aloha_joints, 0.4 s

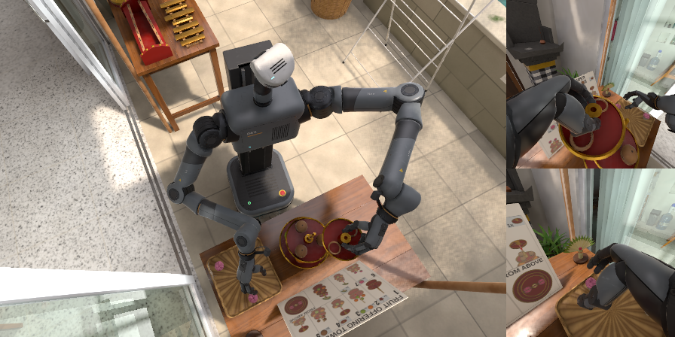R joints 22 44 -37 113 5 -76 114, 630 -196 163, 44 36 -82, 63 -77 0, 57, tips 16 10 124, 27 83 125, 6 83 125, -13 40 66. L joints 90 87 -76 111 127 -40 30, 581 129 390, -20 -62 -76, -95 32 -1, 27, tips 18 -25 123, 26 -70 124, 6 -68 124, -14 -43 56. Torso joints 627. Base. Camera 616 -182 1335, -36 8 -93, 29 96 -3
[1.563, 1.518, -1.329, 1.940, 2.219, -0.705, 0.516, 0.28, 0.018, -0.025, 0.123, 0.026, -0.070, 0.124, 0.006, -0.068, 0.124, -0.014, -0.043, 0.056, 0.386, 0.772, -0.647, 1.973, 0.093, -1.329, 1.991, 0.59, 0.016, 0.010, 0.124, 0.027, 0.083, 0.125, 0.006, 0.083, 0.125, -0.013, 0.040, 0.066, 0.627, 0.000, 0.000, 0.000]

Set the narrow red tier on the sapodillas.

[1.595, 1.374, -1.269, 1.897, 2.336, -0.824, 0.370, 0.13, 0.020, -0.049, 0.115, 0.025, -0.055, 0.121, 0.006, -0.057, 0.120, -0.013, -0.043, 0.056, 0.389, 0.773, -0.646, 1.976, 0.096, -1.334, 1.989, 0.59, 0.016, 0.010, 0.124, 0.027, 0.083, 0.125, 0.006, 0.083, 0.125, -0.013, 0.040, 0.066, 0.625, 0.000, 0.000, 0.000]
